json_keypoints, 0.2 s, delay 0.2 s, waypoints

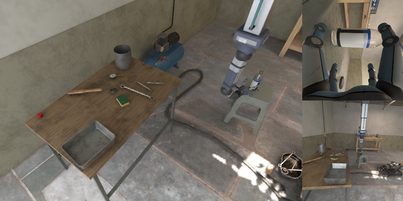R 380 -96 535, 97 -24 -8, -11 -70 71, 150, tips 0 -85 147, 84 0 147, 0 84 147, -84 0 147. Base. Camera -1353 -264 1892, 52 44 -73, 64 -77 0
{"arm": {"points": [263.7, -67.2, 545.0, 389.4, -36.8, 474.9, 370.0, -155.7, 595.0], "thumb": [0.0, -84.6, 146.7], "index": [84.4, 0.0, 146.9], "middle": [0.0, 84.4, 146.9], "ring": [-84.3, 0.0, 146.9]}, "base": [0.0, 0.0, 0.000]}

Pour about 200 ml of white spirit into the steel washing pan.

{"arm": {"points": [322.9, -82.9, 550.7, 447.3, -60.8, 489.8, 430.6, -162.7, 592.1], "thumb": [0.0, -70.3, 146.9], "index": [71.3, 0.0, 147.0], "middle": [0.0, 71.3, 147.0], "ring": [-71.3, 0.0, 147.0]}}
